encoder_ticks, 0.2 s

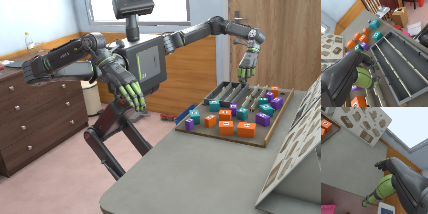R joints 35 106 -8 110 102 -75 18, 377 -441 251, 0 0 -100, 100 0 0, 96, tips 15 -12 123, 21 106 124, 4 106 125, -13 107 122, -28 104 102. L joints 111 61 -115 87 136 -71 -72, 465 280 93, -2 -1 -100, -4 100 -1, 16, tips 15 -31 124, 24 -62 125, 7 -62 125, -10 -41 66, -21 -39 60. Torso joints 339. Camera 1075 -1122 658, -58 70 -41, 79 60 -10
2441,3255,1957,3303,3209,1197,2251,96,15,-12,123,21,106,124,4,106,125,-13,107,122,-28,104,102,3314,2737,742,3038,3600,1242,1230,16,15,-31,124,24,-62,125,7,-62,125,-10,-41,66,-21,-39,60,339

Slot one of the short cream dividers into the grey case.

2441,3255,1957,3302,3209,1196,2251,96,15,-12,123,21,106,124,4,106,125,-13,107,122,-28,104,102,3355,2803,715,3131,3494,1389,1483,16,15,-31,124,24,-62,125,7,-62,125,-10,-41,66,-21,-39,59,339
